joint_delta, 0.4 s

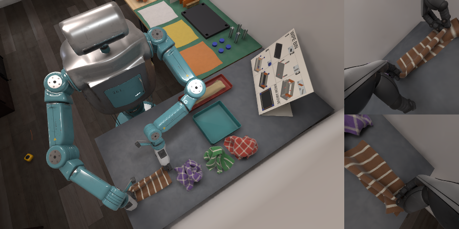R joints 78 28 -69 61 67 -85 29, 580 -230 792, -56 0 -83, 83 1 -56, 0, tips 16 46 122, 22 57 125, 4 54 123. L joints 82 12 -94 92 39 -80 87, 525 -10 786, -9 0 -100, -100 0 9, 70, tips 15 -4 125, 21 -90 125, 4 -90 125. Torso joints 235. Base. Camera 757 -40 1781, -40 19 -90, 51 86 -5

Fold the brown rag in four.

R490512500527461552518500t502517491i498486494m501497499 L499499501488500506494499t500501500i498502500m502499500 B500500500
